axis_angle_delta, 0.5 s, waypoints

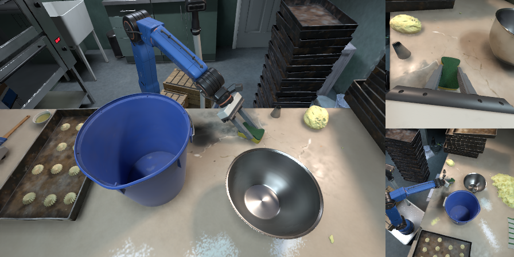R 550 662 24, 12 74 -66, 99 -17 -1, 45. Camera 1078 652 637, -57 -29 -76, -39 92 -6

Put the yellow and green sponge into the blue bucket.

position: 6.4 -1.1 -0.1; rotation: -0.07 -0.69 -0.72 0.3; gripper: 4.4
